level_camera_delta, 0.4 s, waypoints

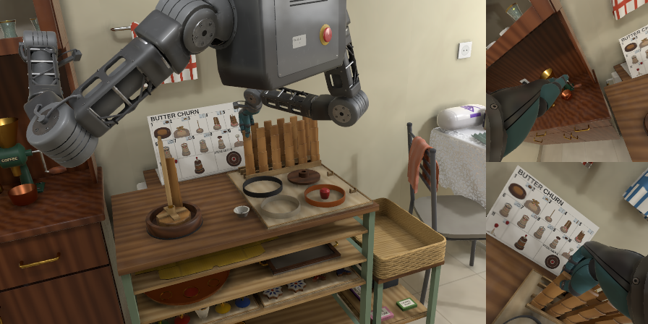R -30 545 1607, -2 100 6, -30 -7 95, 3, tips 16 37 124, 23 55 126, 6 55 125, -10 41 64. L -554 292 1160, 1 100 0, 62 0 -79, 28, tips 55 -104 74, 26 -143 97, 4 -150 106, -17 -142 101. Base. Camera 749, -3 38 92, 100 8 0

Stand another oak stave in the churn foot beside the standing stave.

R498469498501497500497t502517494i498491496m499492496r500501495 L500500500t500500500i500500500m500497496r500497496 B500500500
